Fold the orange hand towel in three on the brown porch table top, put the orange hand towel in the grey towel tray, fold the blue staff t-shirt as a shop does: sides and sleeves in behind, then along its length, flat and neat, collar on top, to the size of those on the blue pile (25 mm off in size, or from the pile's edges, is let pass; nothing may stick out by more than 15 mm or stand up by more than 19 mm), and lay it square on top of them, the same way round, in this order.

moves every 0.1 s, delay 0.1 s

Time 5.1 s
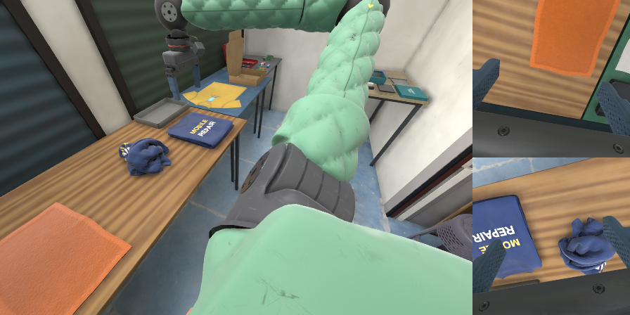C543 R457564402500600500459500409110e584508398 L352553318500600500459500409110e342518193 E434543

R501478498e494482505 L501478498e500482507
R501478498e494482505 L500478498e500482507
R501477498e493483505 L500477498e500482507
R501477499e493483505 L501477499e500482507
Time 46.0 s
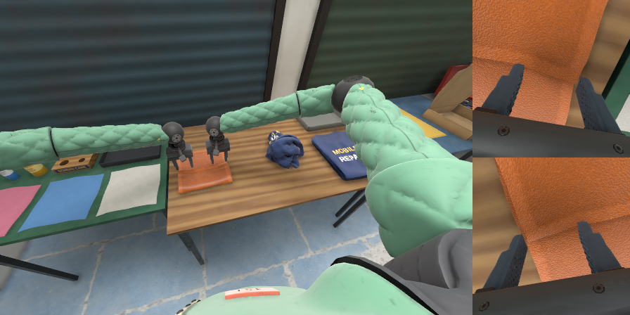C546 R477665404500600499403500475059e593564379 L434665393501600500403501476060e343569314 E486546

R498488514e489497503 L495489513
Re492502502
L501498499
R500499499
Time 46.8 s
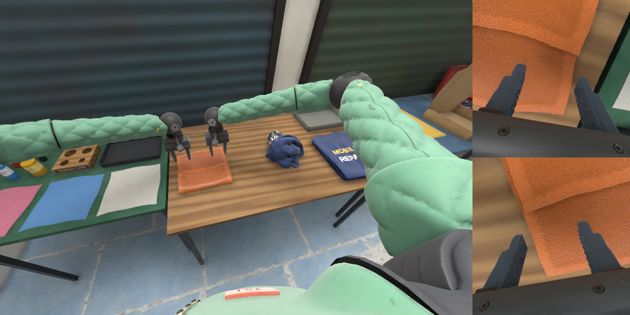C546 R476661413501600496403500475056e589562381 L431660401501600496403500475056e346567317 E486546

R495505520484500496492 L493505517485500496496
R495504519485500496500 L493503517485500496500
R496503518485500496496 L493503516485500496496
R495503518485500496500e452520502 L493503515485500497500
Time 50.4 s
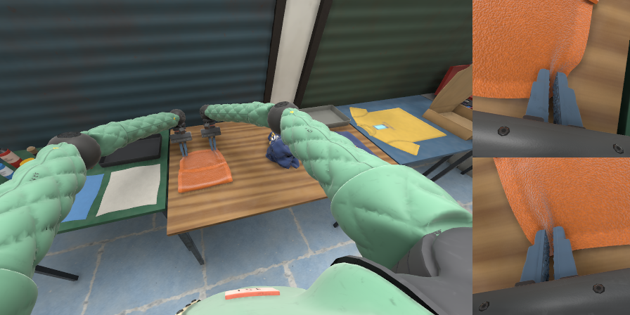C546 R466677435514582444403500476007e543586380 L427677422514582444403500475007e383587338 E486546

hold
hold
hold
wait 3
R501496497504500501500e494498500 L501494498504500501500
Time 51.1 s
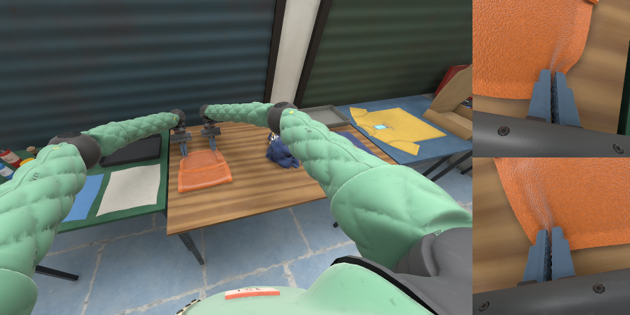C546 R466677435514582444403500475004e543586380 L427677422515582444403500475004e383587338 E486546

R501490496508500502500 L501488497508500502500
R501485495509500503500 L500483496509500502500
R501483495508500503490 L501483495509500502500
R502484495508500502500 L502484495509500502500e492489498
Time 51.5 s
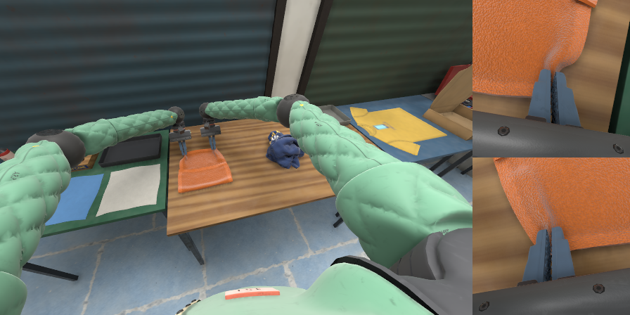C547 R467672433512588454403500475004e554578381 L427672421512588455403500475004e373581333 E486546

R502486494508500502500 L502486494508500502500
R502487493508500503500 L502487494508500502500
R502488494508500502500 L501489494508500502500
R502492496505501501500 L501492496
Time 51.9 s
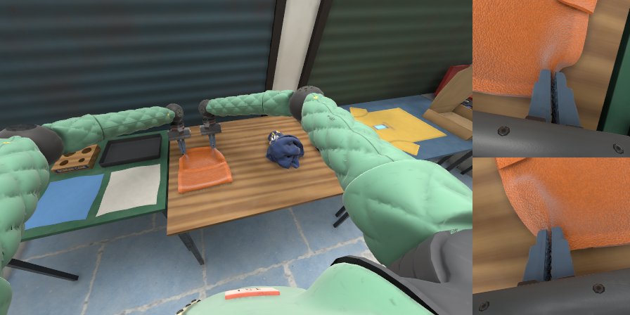C546 R467667431509594466403500475004e563572382 L427667419509594466403500475004e365575330 E486546

hold
L501499499500500500500
hold
hold
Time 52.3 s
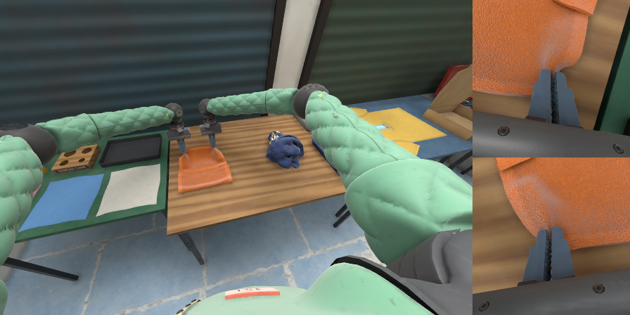C546 R467667430508594467403500476004e564572383 L428666418509594467403501475004e364574330 E486546

hold
R501497499
R501497499
R501498499
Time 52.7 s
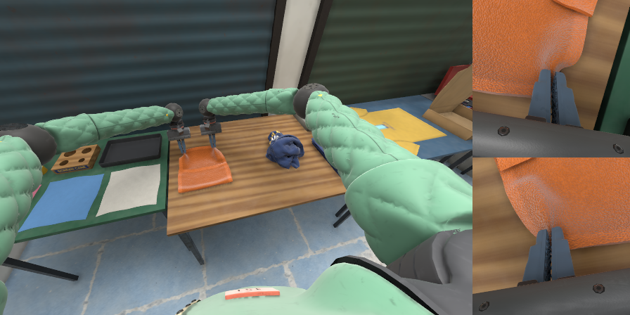C546 R468666430508594467403500476004e564572383 L428666418509594467403501475004e364574329 E486546

hold
hold
R502494495504500501500 L501494495504500501500
R503489490508500502500 L502489491508500502500
R503487489509500502500 L502487489509500503500
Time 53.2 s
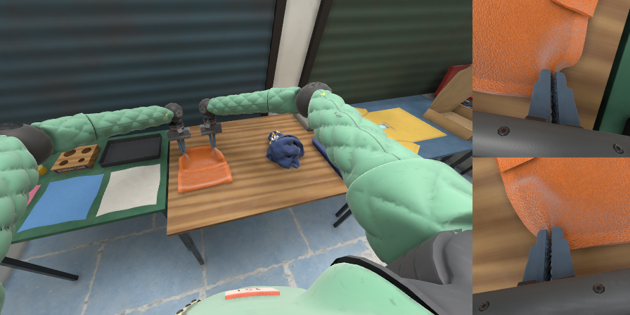C547 R468665429508595471403500476004e566571382 L428665417508595471403501475004e363573328 E486546

R503488488509500502500e508492500 L504488489508500502500
R503490488508500502500e510492499 L503489489508500502500
R504490488508500502500e510494499 L503490489508500502500
R504491487508500502500e510496499 L503491488508500502500
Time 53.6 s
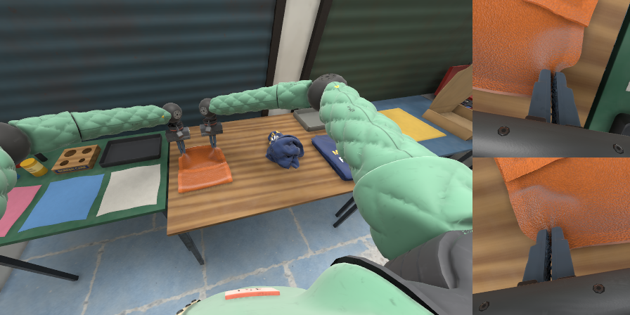C546 R469661424504599485403500475004e577563382 L429660412504599485403500475004e354568323 E486546

R503489488508500503500e509494499 L504490487508500502500
R504492485508500502500 L503492485509500502500
R505492484509500502500 L504491485509500502500
R504493485508500502500 L504493485508500502500
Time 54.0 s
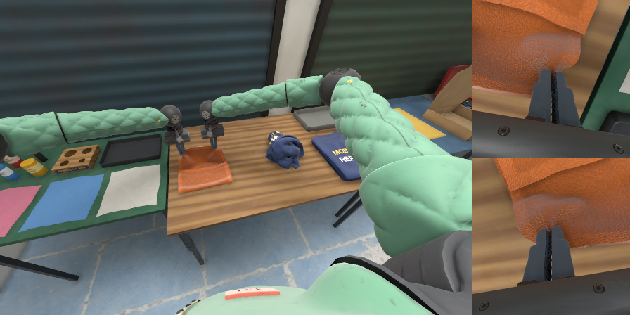C546 R471658419501600497403500475004e582560382 L430658407501600497403501475004e349565319 E486546

R504493485508500502500 L504493485508500502500
R505495485508500502500 L504495485508500502490
R505496484508500502500 L504495485508500502500
R504496483508500502500 L505495485508500503500
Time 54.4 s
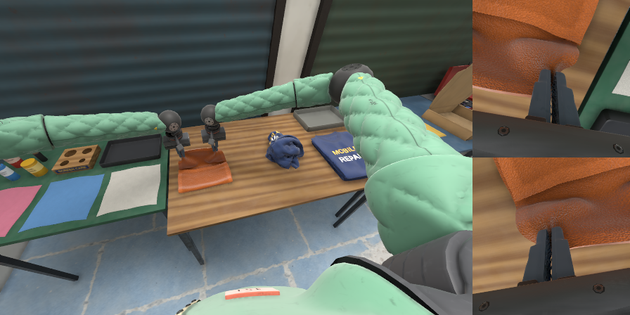C546 R472656413498600509403500475004e589557381 L432656401498600510403501475004e344562315 E486546

R505495483509500502500e506497499 L504496484508500503500
R504496484509500502500e505497499 L504497484508500502500
R504498483508500503500e504502499 L504498484509500502500
R505499483508500502500e504503499 L504499484509500502500
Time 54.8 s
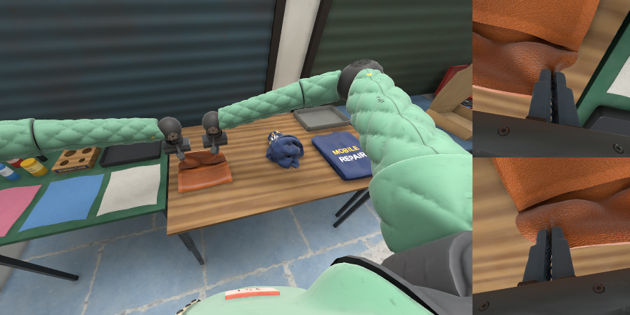C546 R474654406494597522403500475004e593553380 L434654395495597522403500475004e340561311 E486546

R505499484508500502500 L504500484508500502500
R504501484508500502500 L504501484508500502500
R504502485509500502500 L504501486509500502500
R505502485509500502500 L504502486509500503500e499505499
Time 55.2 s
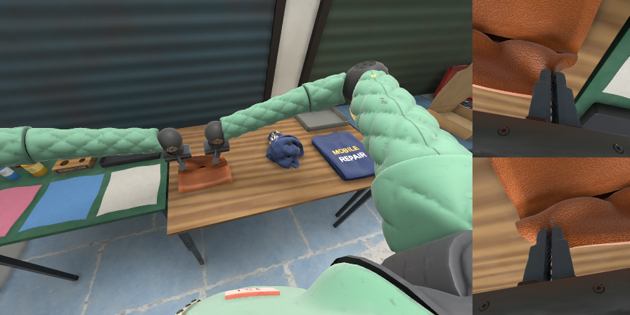C546 R476655399491594534403500475004e597554379 L435655388492593535403501475004e337562308 E486546

R504502484509500502500 L504502485508500503500
R504503485509500502500 L504503486508500502500
R504505487508500502500e499510500 L504504487508500502500
R504505487508500502500e498511500 L504505487509500502500
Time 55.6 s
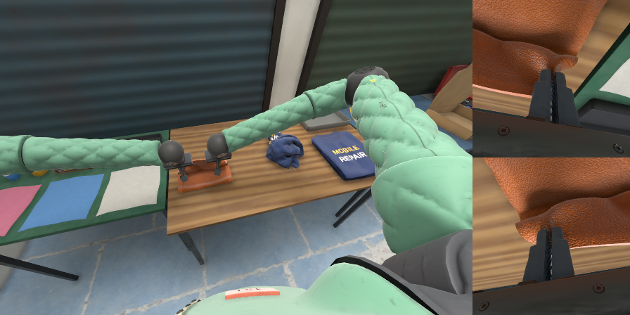C546 R477656393488588546403500475004e599557378 L436656383489588546403500475004e336564306 E486546

R504505487509500502500e499513500 L504505487509500502500
R503507488509500503500e498514500 L503507488508500503500
R503506489509500503500e497513500 L503506490508500503500
R503508489508500502500e497516500 L503508490509500502500
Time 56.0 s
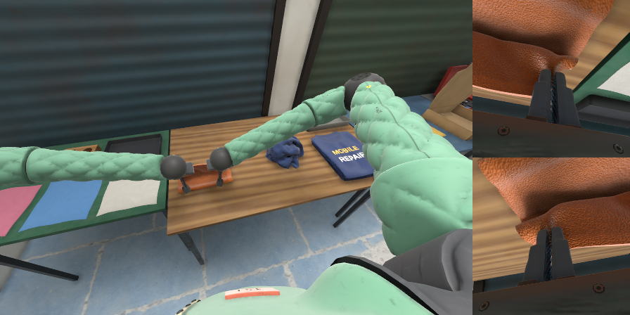C546 R479660388485580559403500475004e599563378 L438660377485580558403500475004e336571305 E486546

R503508489508501502500 L503508490509500502500
R503512489508501502500 L503513489508500502500
R503517489507500502500 L503516489507500502500
R503521491505500501500e494519499 L503520490504500501500e510502512
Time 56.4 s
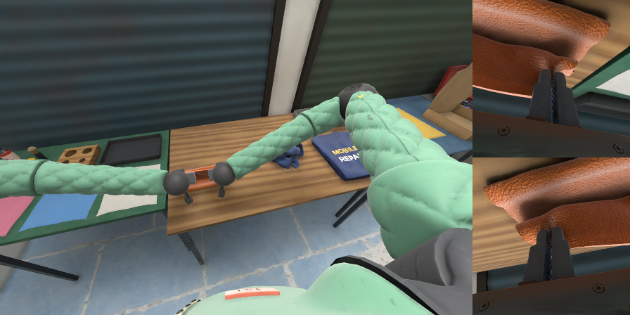C546 R480666383483572567403500476004e598572378 L439666373483572568403500475004e337578305 E486546

R502520494e493515500 L502520493e519476527
R502512497 L501512498e515477522
L500503499e507491509
L500498498500500500500e502499502
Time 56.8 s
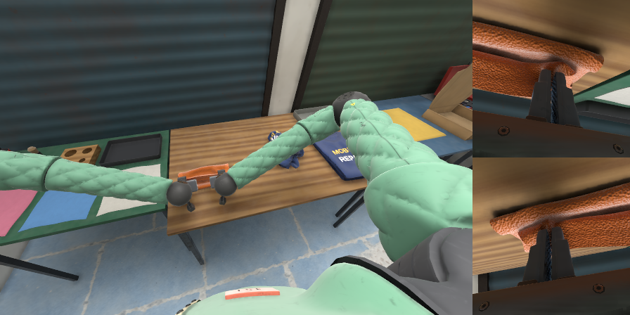C546 R480672382483571569403500476004e596576377 L439672372483571568403500475004e341572312 E486546

Le501500501
hold
L500499500
hold
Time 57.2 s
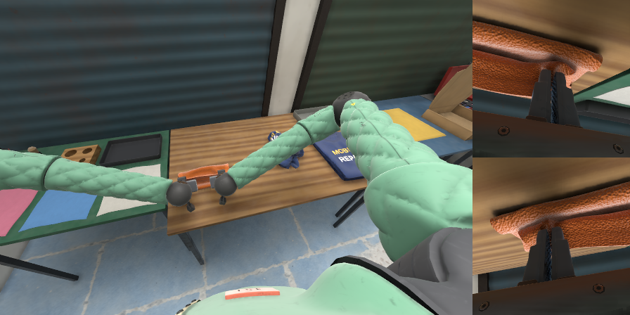C546 R480672382483571569403500476004e597576378 L440672372483571569403501475004e342571312 E486546

R500500500 L500499500
L500500500
hold
R500499499
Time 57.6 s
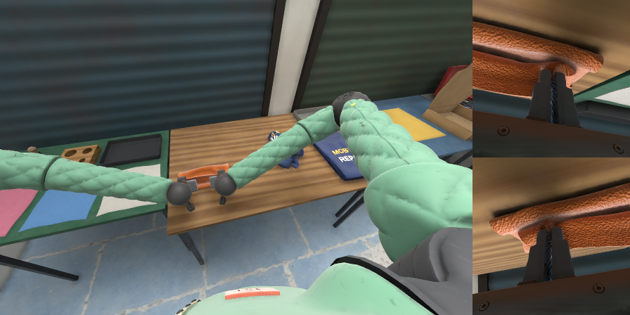C546 R480672382483571569403500476004e596576377 L439672372483571569403500475004e342571312 E486546

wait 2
R502498495 L501497495e504494505
R505497491500500500510 L501497490500500500510e506488508
R506497492500500500506 L499497491500500500506e505486507
R505498496500500500516 L497498494500500500516e504489505
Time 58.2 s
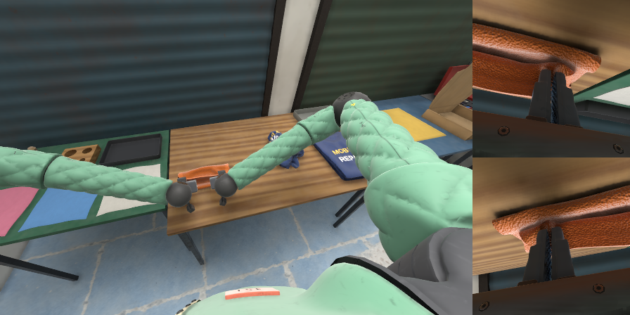C546 R481672380483571569403500475006e597576377 L440671369483571569403501475008e343567314 E486546

R504499498 L497499496e505489506
R504499499500500500520 L497499497500500500521e505489506
R505498499 L497498497e506489506
R505499498500500500510 L498499496500500500510e508488508
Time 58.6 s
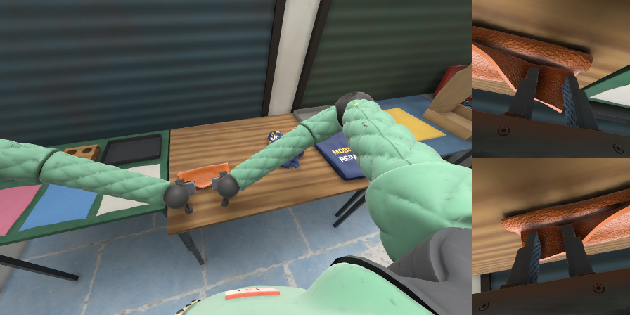C546 R483671379483571568403500475030e599576377 L438671368483571569403501475030e344561316 E486546

R505499498 L497499496e509485509
R504498497 L497498495e506488506
R504495492498500499500 L500495490497500500500e498500497
R504493486496500499504 L503493484495500499505e489511488
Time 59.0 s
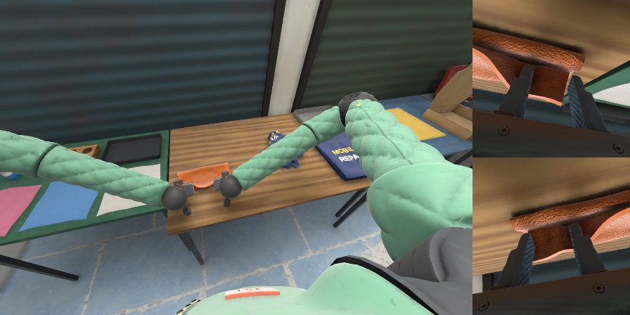C546 R485671378483571568403500475040e601575376 L437671366483571568403501476040e345557317 E486546

R503491484495500499500 L504491483495500498500e485514484
R503491484494499498500 L503492484494499498500e485514484
R503489489491497496500 L503490488491497496500e491504489
R504489492488494494503 L503488492489494494500
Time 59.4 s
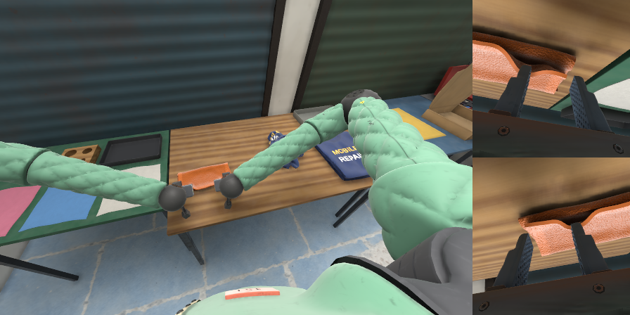C546 R487668372484577561403501474044e603571376 L438668360485578561403501474045e339561311 E486546

R504486495488493493500 L503485495488493493500
R503486494487492492500e501472502 L504486494487492493504
R502486494487492492500e496472502 L503486494487492493500
R502486494487493492500e497473502 L503486494487493493505e499491500
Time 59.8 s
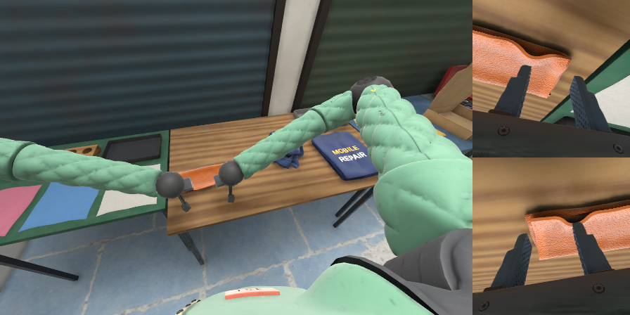C546 R488663370487588546407504464047e604562376 L439663358487588546407505465045e337557309 E486546

R503486493487493493500e497486501 L502487494488493493500e495492495
R503487494488493493503 L502488493488493492500
R502490497493496496500e495480502 L502489497493495495500
L501497498
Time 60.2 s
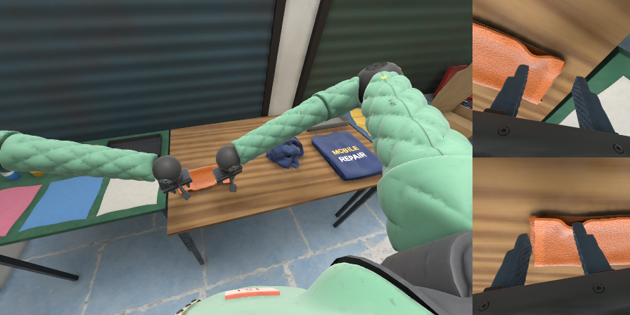C546 R489658368493596527412507453047e605553376 L440658355493596527412507453050e335552306 E486546

hold
R501500499500500500500
hold
hold
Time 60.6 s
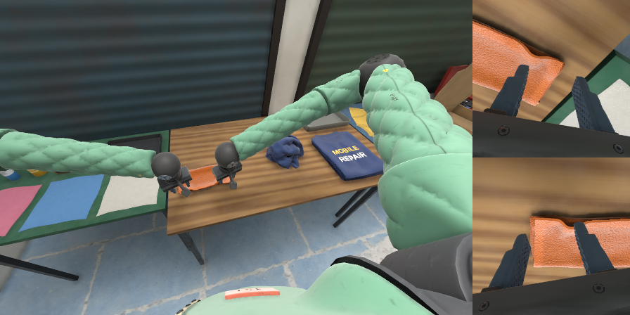C546 R489657367494597525412507452050e603549377 L441657355494597525413507452050e335552306 E486546

hold
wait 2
L501498498
hold
R500498499
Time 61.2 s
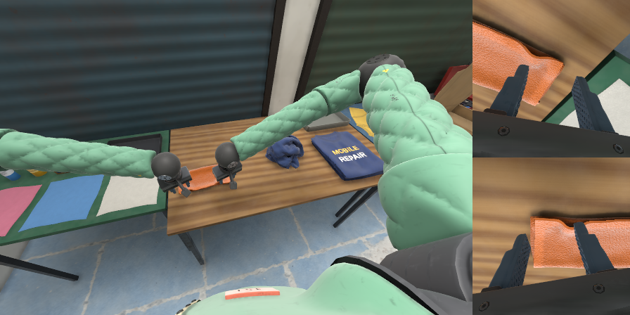C546 R489657367494597525412507452050e603549377 L441657355494597525413507452050e335552306 E486546

L500499499
hold
R500499499500499500500 L500499499500499500500
R500501501500493499500 L500500501499494499500
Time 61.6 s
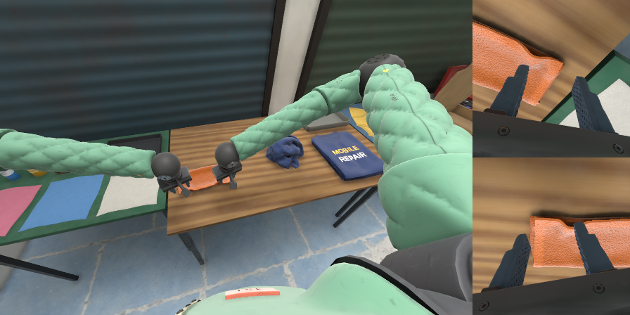C546 R489657367494597525413507452050e603549377 L440657355494597525413507451050e335552306 E486546

R499502503499487497500 L500501503499488497500
R498502504499485497500 L500502504500485497500
R498501503500485497503 L500502504500485497503
R499501503500485497500e492493502 L500502503500485497500e502508503
